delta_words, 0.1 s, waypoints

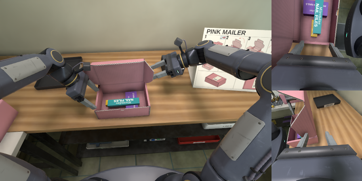R 80 400 466, -86 50 5, 6 1 100, 59. L -183 458 361, 45 89 4, 8 0 -100, 89. Base. Camera 540, 0 75 66, 100 0 0

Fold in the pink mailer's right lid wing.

R left 40 down 1 near 14 tipnear 1 ccw 3 open 1 L down 10 near 2 tipleft 1 open 1 B500500500
